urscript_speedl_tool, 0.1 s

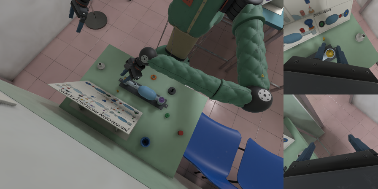R -362 651 641, -54 79 -30, -49 0 87, 110. L -61 712 321, -60 78 -20, -32 0 95, 34. Base. Camera 1630, 6 95 29, 100 -6 0

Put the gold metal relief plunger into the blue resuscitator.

speedl(in_tool([0.000, 0.000, 0.000, 0.00, 0.00, 0.00]), a=5) # right
rq_move(0) # right
speedl(in_tool([0.049, -0.047, 0.048, -0.46, 0.02, 0.56]), a=5) # left
rq_move(175) # left
set_base([0.000, 0.000, 0.00])
